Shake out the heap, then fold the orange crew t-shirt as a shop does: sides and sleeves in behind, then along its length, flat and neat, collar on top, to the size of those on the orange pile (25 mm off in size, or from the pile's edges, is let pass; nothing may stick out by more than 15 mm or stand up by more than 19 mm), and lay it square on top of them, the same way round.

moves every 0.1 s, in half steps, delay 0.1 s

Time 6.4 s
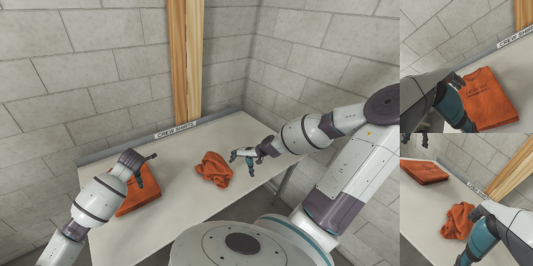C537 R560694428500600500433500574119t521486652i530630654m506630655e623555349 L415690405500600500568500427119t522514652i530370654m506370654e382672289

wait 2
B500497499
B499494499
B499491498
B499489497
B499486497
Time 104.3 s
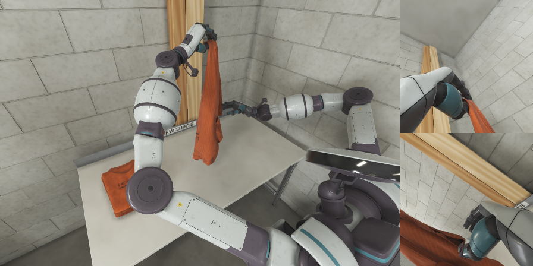C537 R538641490415500447447500585043t522527653i530590654m506591654e698606459 L509541469560526576484597480000t525451652i531431655m506435653e463606327

R459500471500504500500
R463500476m500501500
R469500481
R478498486
R485500490
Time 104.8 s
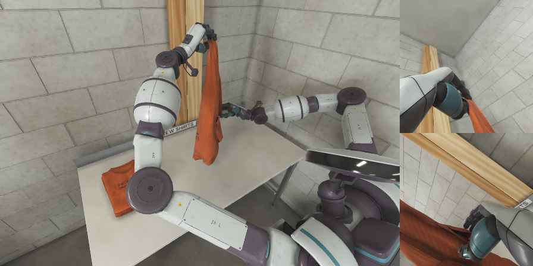C537 R528641484413500450450500587044t522525653i530590654m506590654e691606461 L509541469560526576484597480000t525451652i531431655m506435653e463606327

R492500494
hold
hold
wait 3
Rt500503500i500497500m500497500
Rt500504500i500496500m500495500
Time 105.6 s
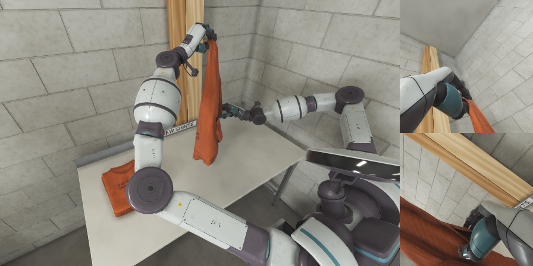C537 R526641482413500450450500587044t522525653i530590654m506590654e689606461 L509541469560526576484597480000t525451652i531431655m506435653e463606327

Rt500504500i500496500m500495500
Rt500503500i500497500
Rt500503500
Rt500510498i500494499m500497499
Rt501517496i500489497m500494498
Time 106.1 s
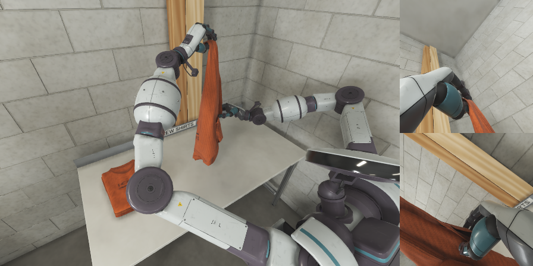C537 R526641482413500450450500587033t522531653i530585654m506585654e689606461 L509541469560526576484597480000t525451652i531431655m506435653e463606327

Rt502521494i500486496m500492497
Rt501516495i500489497m500493498
Rt501510497m500495499
Ri500495499m500496500
Rt501507498i500493499m500496500
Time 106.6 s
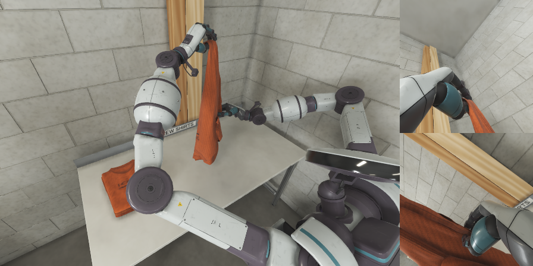C537 R526641482413500450450500587002t523551648i530572651m506575652e689606461 L509541469560526576484597480000t525451652i531431655m506435653e463606327

Rt500508498m500495500
Rt500510497i499492498m500495499
Rt501511497i499490497m500495499
Rt501512497m500495499
Rt501512496i500489497m500494499
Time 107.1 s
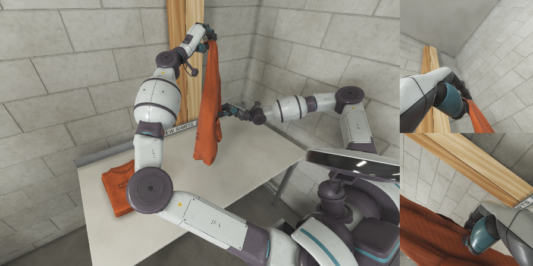C537 R526641482413500450450500587001t523550650i529571653m506572653e689606461 L509541469560526576484597480000t525451652i531431655m506435653e463606327

Rt501514495i500488496m500494498
Ri500487496m500493498
Rt501515495
Ri500487495
Rt501516494i499486495m501493497
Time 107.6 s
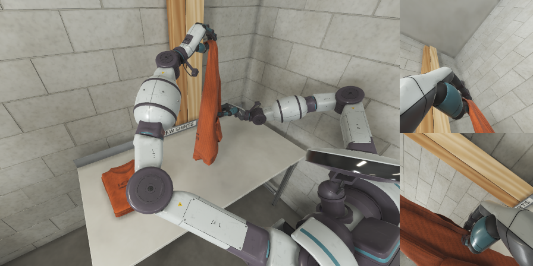C537 R526641482413500450450500587000t523550651i530571654m505570654e689606461 L509541469560526576484597480000t525451652i531431655m506435653e463606327

Rt501517494
hold
Ri500485494m500493497
hold
Rt501518493
Rm501492497
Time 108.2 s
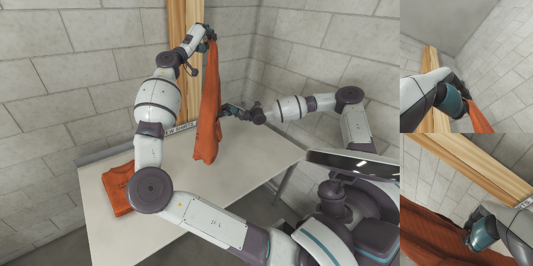C537 R526641482413500450450500587000t523550651i529571654m505570654e689606461 L509541469560526576484597480000t525451652i531431655m506435653e463606327

hold
Ri500484494
hold
hold
hold
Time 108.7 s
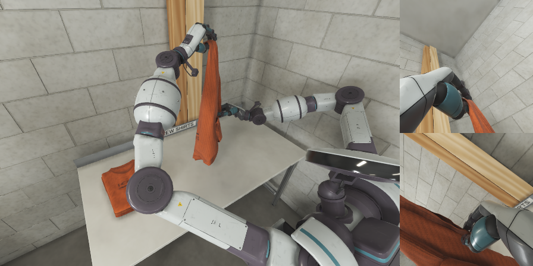C537 R526641482413500450450500587000t523550651i530570654m506569654e689606461 L509541469560526576484597480000t525451652i531431655m506435653e463606327

hold
R516494506506502500500 L500502497
R532488512513504498500 L499504492499502502500
R548480517518506497500 L500506487
R560474519521508497500 L503506484497502503500
R566470522527508496500 L501510483497504503500
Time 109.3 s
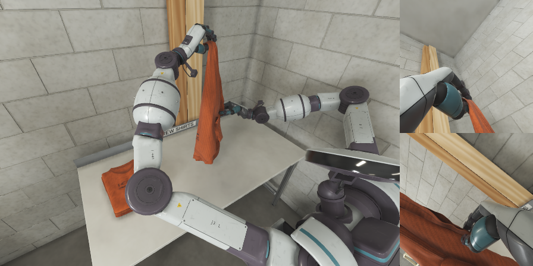C537 R531639485412505453452494588000t524550651i530570654m506569654e695604459 L509542468560526575483596480000t525451652i531431655m506435653e463606325

R568464521528508495500 L500510482497504503500
R568462521528510495500 L499512483496504502500
R565458519527510496500 L500510482496504502500
R564456517529510496500 L500510482497504503500
R564454517529510496500 L498510480497504503500
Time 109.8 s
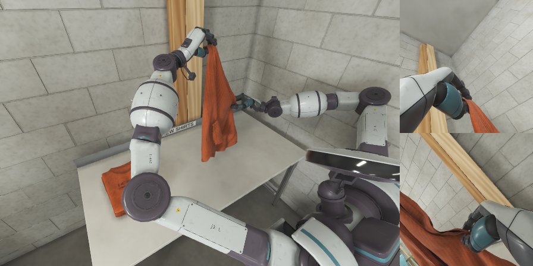C537 R549630490409519463459475588000t524550651i530570654m506569654e712602450 L509545463562529573481596478000t525451652i531431655m506435653e462606321

R561450515529510496500 L498512480497504503500
R559446514531510495500 L501512480497504503500
R558442512531510495500 L500512482496504502500
R556440511529510496500 L498510480496504502500
R553440508529510496500 L498512480497504503500
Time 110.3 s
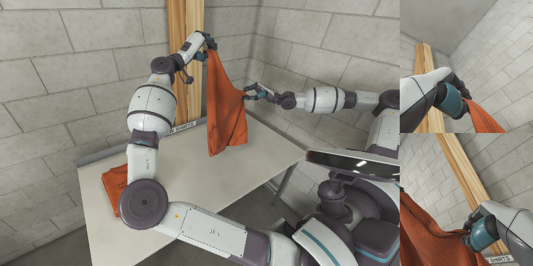C537 R565617495407531479466453582000t524550651i530570654m506569654e727600440 L509548458564532570478595476000t525451652i531431655m506435653e461607317

R552438507531510495500 L500512482497504503500
R549436507529512493500 L500512482497504503500
R547434506528512495500 L498512480496504505500
R544430503529510496500 L497512479496504505500
R543430502531510495500 L498510480496504502500
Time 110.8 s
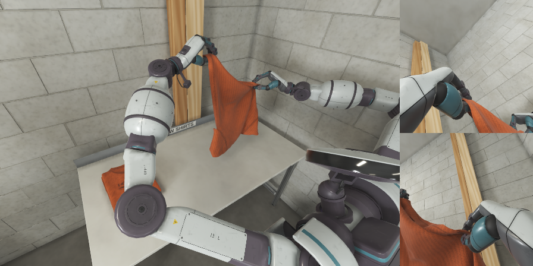C537 R579601498408539497470435570000t524550651i530570654m506569654e737596429 L509552453565536567475593475000t525451652i531431655m506435653e460608313

R538428501531510495500 L501510483496504502500
R534428497529510496500 L500512482497504503500
R531428495529510496500 L498512480497504503500
R528426492528510495500 L497512482496504502500
R525424492528510495500 L500510482496504502500
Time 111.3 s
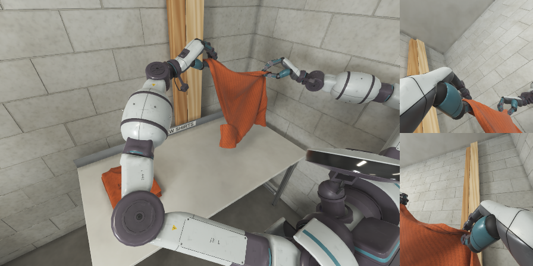C537 R589583498411542516472419552000t524550651i530570654m506568654e741590418 L509555448566539564472592473000t525451652i531431655m506435653e459608309

R524424494527510496500 L500510482497504503500
R519428493525510498500 L500510484497504503500
R515436492524510497500 L499510486
R511448491520508498500m500493497 L499508489499502502500
R508460494514506499500 L498504490499502502500
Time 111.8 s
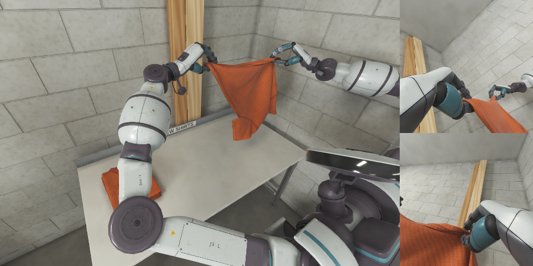C537 R595564497415539534472410534000t524550651i530570654m506568654e741580407 L509558444567541561469591472000t525451652i531431655m506435653e459609306

R505478497
R503492500503500500500t501519493i499485494
hold
R500500503500500500500 L502500501i498518493
Rt501520492i499484494
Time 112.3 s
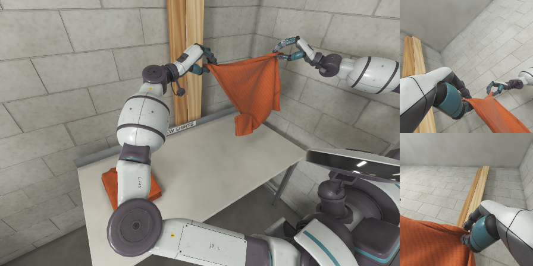C537 R596559496416538538472409529000t524550652i531569654m505568654e740577404 L508558443567542561469591472000t525451652i531431655m506435653e459609305

hold
Rm501493497
hold
hold
hold
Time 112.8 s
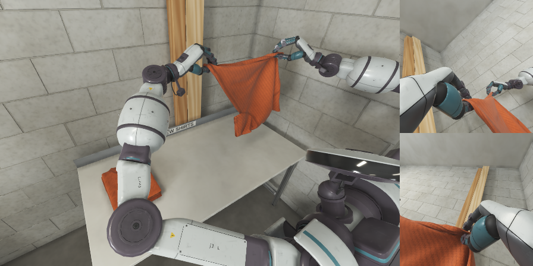C537 R595559496416538538472409529000t524550652i531569654m506567654e740577403 L508558443568542561469591472000t525451652i531431655m506435653e459609305

Rm500493496
hold
hold
Rm501493497
hold
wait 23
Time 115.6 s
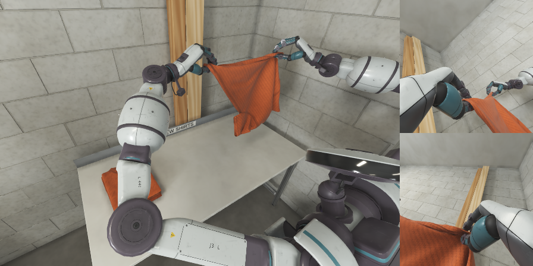C537 R595559496416538538472409529000t524550652i531569654m506567654e740577403 L508558443568542560469591472000t525451652i531431655m506435653e459609305

hold
hold
hold
hold
hold
hold
Lt499479492
hold
hold
Lm501505498
Li498519492
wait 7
Lm500505497
hold
hold
hold
hold
R503568503 L495568496
R506636505 L491636495
R505672507 L484674497
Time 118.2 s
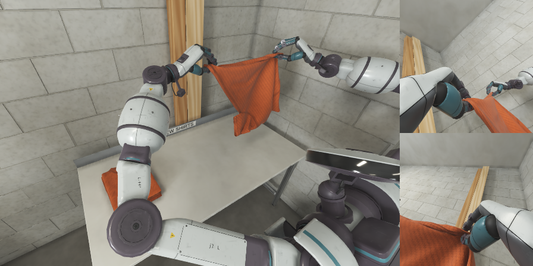C537 R596563496416538538472408529000t524550652i531569654m506567654e740576403 L509562442567542560468591472000t524450652i529430655m506435653e458611304

R502660507 L487660497e480578468
R503606505 L494604498
R506526502 L501522498
R505406497e500484482 L504404495
R504312495e498480477 L504312495
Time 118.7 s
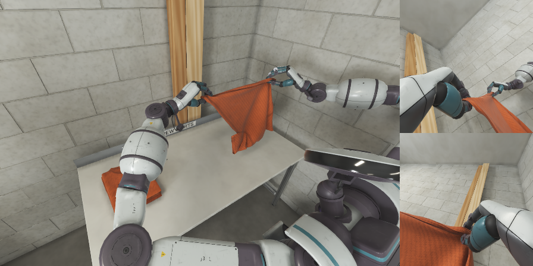C537 R597593498416537538473408529000t524550652i531569654m506567654e742581406 L506593442568542561469591472000t524450652i529430655m506435653e453628298

R504288493e501496496 L504290493
R507372498e502508507 L503374497
R503486505 L499486504
R496612507 L492614509
R492694504 L489698504e469602463
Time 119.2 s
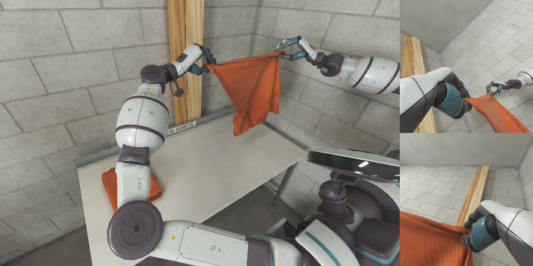C537 R598560497416539538472409529000t524550652i531569654m506567654e742579405 L508560441567543560468590472000t524450652i529430655m506435653e458610304

R493696502 L488700498e474598460
R497612500 L497614497e487556478
R504500501 L506498500
R507378498 L510376498
R505294494e501488483 L508292494e530392539
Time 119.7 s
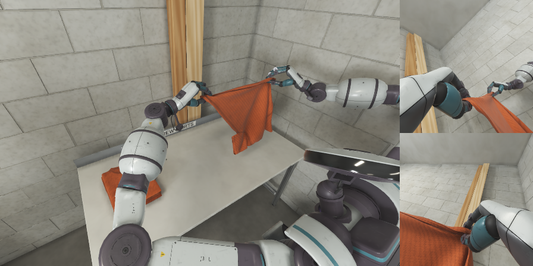C537 R596592498416537538473408529000t524550652i531569654m506567654e741580406 L506592442568541561469591472000t524450652i529430655m506435653e453627298

R505308491e501500498 L504310493
R505400497e500506506 L501402496
Re499502502
hold
hold
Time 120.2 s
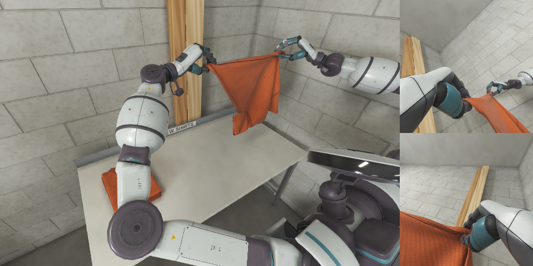C537 R598559497416538538472409529000t524550652i531569654m506567654e742579405 L507558441567543560468590472000t524450652i529430655m506435653e458609305

R501498498
hold
hold
hold
hold
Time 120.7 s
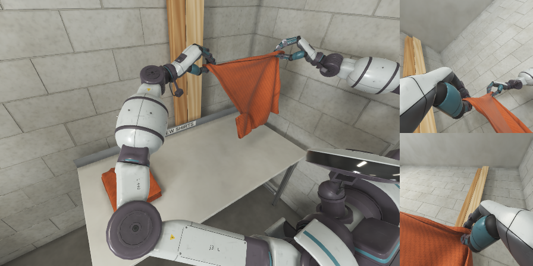C537 R598559497416538538472408529000t524550652i531569654m506567654e742579405 L507558441567542561469591472000t524450652i529430655m506435653e458610304

R500500500 L497500500
hold
hold
hold
hold
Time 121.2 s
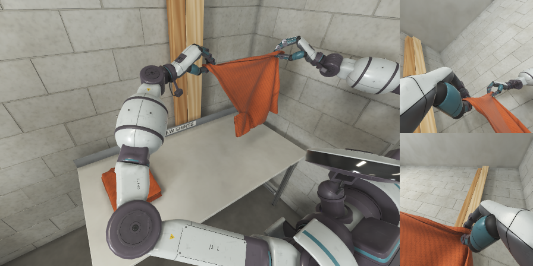C537 R597559497416538538472409529000t524550652i531569654m506567654e742579405 L507559441568542561469591472000t524450652i529430655m506435653e458610304

hold
hold
hold
hold
hold
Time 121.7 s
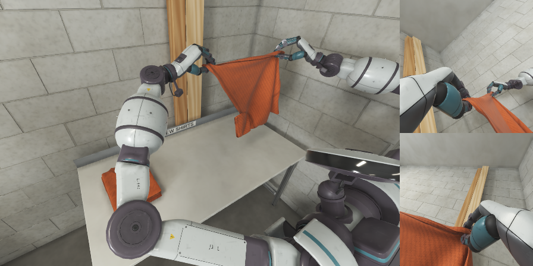C537 R597559497416538538472409529000t524550652i531569654m506567654e742579405 L507559442568542561469591472000t524450652i529430655m506435653e458610304

hold
hold
hold
hold
hold
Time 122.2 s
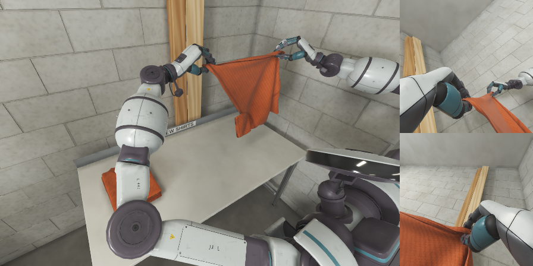C537 R598559497416538538472409529000t524550652i531569654m506567654e742579405 L507559442568542561469591472000t524450652i529430655m506435653e458610304

hold
hold
hold
hold
hold
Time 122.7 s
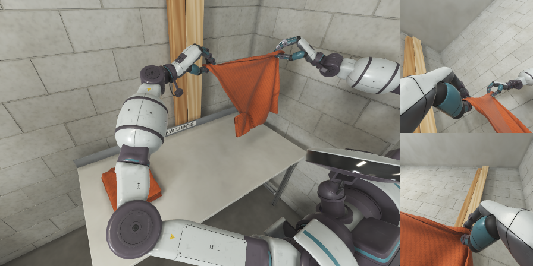C537 R598559497416538538472409529000t524550652i531569654m506567654e742579405 L507559442568542561469591472000t524450652i529430655m506435653e458610304

hold
hold
hold
hold
hold
